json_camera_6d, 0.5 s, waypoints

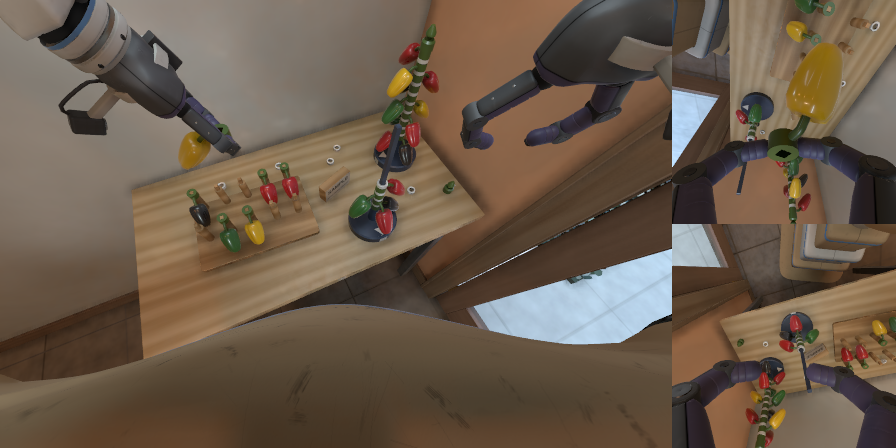R 185 -87 266, -1 30 95, -100 9 -4, 39, tips 0 -28 130, 0 28 130. L -160 -127 353, 28 20 94, -65 -68 34, 21, tips 0 18 129, 0 -19 130. Base. Camera 1437, 0 -45 -89
{"right": {"position": [0.185, -0.087, 0.266], "rotation": [0.094, 0.949, -0.301, -0.995, 0.086, -0.043], "gripper": 0.039, "thumb": [0.000, -0.028, 0.130], "index": [0.000, 0.028, 0.130]}, "left": {"position": [-0.160, -0.127, 0.353], "rotation": [-0.709, 0.702, 0.064, -0.645, -0.683, 0.342], "gripper": 0.021, "thumb": [0.000, 0.018, 0.129], "index": [0.000, -0.019, 0.130]}, "base": [0.000, 0.000, 0.000]}

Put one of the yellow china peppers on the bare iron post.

{"right": {"position": [0.183, -0.086, 0.266], "rotation": [0.095, 0.950, -0.299, -0.995, 0.086, -0.041], "gripper": 0.040, "thumb": [0.000, -0.028, 0.130], "index": [0.000, 0.028, 0.130]}, "left": {"position": [-0.162, -0.126, 0.352], "rotation": [-0.709, 0.702, 0.061, -0.646, -0.682, 0.342], "gripper": 0.006, "thumb": [0.000, 0.006, 0.122], "index": [0.000, 0.000, 0.120]}, "base": [0.026, -0.014, -0.088]}
